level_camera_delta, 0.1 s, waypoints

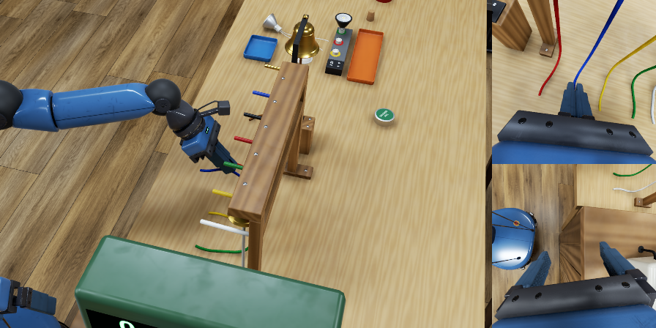R -359 939 534, 34 88 32, 94 -33 -9, 94. L -19 1007 931, 60 79 -11, -18 1 -98, 4. Camera 1926, 1 73 68, 100 -2 0

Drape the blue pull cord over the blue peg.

R501500500 L510415538499492500496
